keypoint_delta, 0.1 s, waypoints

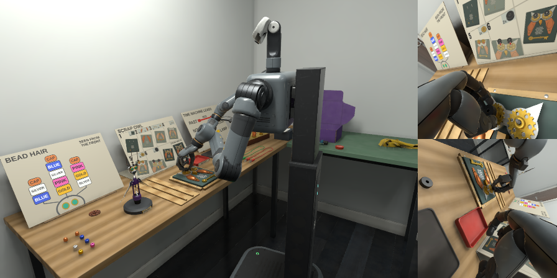R -32 460 1586, -39 90 20, -41 2 -91, 29, tips 17 15 108, 27 77 109, 6 44 74, -13 40 67. L -138 519 1271, -1 100 0, 99 1 12, 18, tips 16 -30 123, 25 -64 124, 6 -64 124, -13 -42 57. Base. Camera 1378, -1 28 96, 100 4 0

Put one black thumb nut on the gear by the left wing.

R500500499498501496501501504t500500500i500500500m500499499r500500499 L502502498478500478522500522t502490498i499506498m500505498r500501501 B500500500
